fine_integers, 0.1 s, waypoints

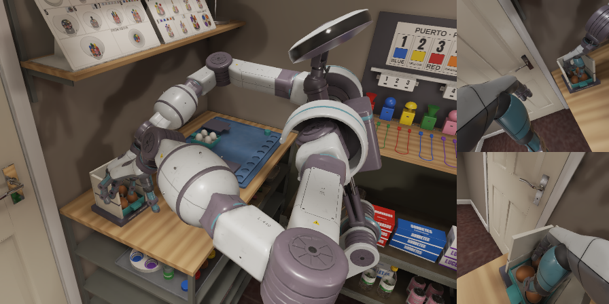R 760 172 108, -9 16 -98, 94 35 -2, 27, tips 21 25 153, 22 91 155, 9 55 93. L 547 417 304, 1 0 -100, -100 -1 -1, 119, tips 22 14 152, 30 -130 154, 6 -130 154. Base. Camera 94 1073 931, 23 -83 -51, -95 -29 5
75991,17234,10794,-16937,-24422,-1282,2740,2125,2492,15350,2226,9075,15512,879,5469,9255,54715,41724,30428,-22219,22087,-97,11900,2152,1356,15193,2992,-12965,15358,582,-13018,15446,0,0,0

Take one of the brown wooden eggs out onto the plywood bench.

76011,17275,10788,-16892,-24438,-1323,2773,2140,2456,15353,2213,9088,15508,877,5467,9264,54788,41651,30382,-22218,22214,0,11900,2152,1356,15193,2992,-12965,15358,582,-13018,15446,2,19,0
